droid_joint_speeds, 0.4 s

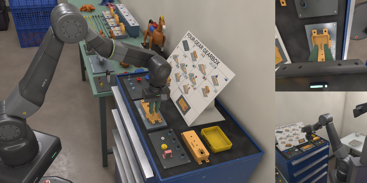R joints -40 43 70 0 66 95, 540 319 54, 1 0 -100, -82 -57 0, 16. Torso joints 499. Base. Camera 658 -455 771, -20 76 -62, 95 29 6

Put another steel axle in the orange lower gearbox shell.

[-0.06, -0.05, -0.03, 0.00, 0.09, 0.06, 0.85, 0.000, 0.000, 0.000, 0.000]
